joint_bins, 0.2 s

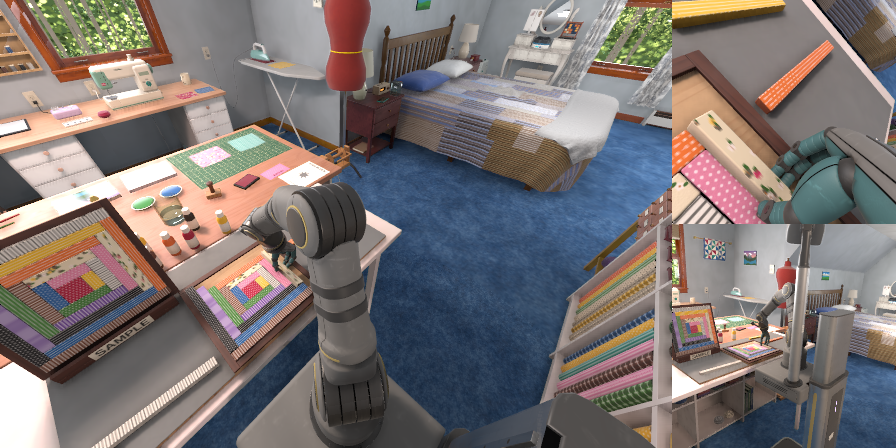R joints 38 25 27 112 -38 48 103, 437 -127 38, 0 34 -94, 0 -94 -34, 20, tips 13 23 104, 20 55 106, 6 55 105. Torso joints 553. Base. Camera -4 99 670, 49 -52 -70, -73 -69 0

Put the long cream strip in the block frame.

128 128 128 128 128 128 128 75 128 127 128 128 129 128 128 129 128 128 128 128 128
